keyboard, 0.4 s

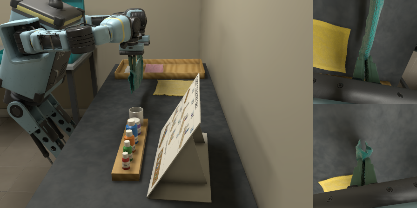R -124 419 1394, -1 100 0, -99 -1 13, 4. L -100 419 1584, 0 100 -1, -99 0 13, 4. Base. Camera 624, -1 40 92, 100 2 0

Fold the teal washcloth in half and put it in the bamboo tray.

R> x3 L> x2 B 0 3 0.1
